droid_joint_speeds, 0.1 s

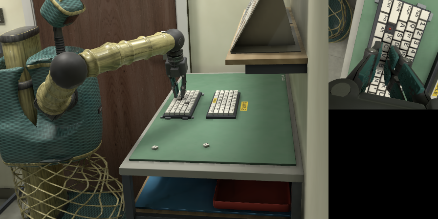R joints 137 54 62 118 -54 -76 -29, 601 -177 61, 2 26 -97, 100 -9 0, 15. Torso joints 359. Base. Camera 805 -1935 600, -14 93 -33, 99 13 -7

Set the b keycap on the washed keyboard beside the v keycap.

[0.00, 0.00, -0.01, 0.02, -0.02, 0.02, 0.01, 0.91, 0.000, 0.000, 0.000, 0.00]
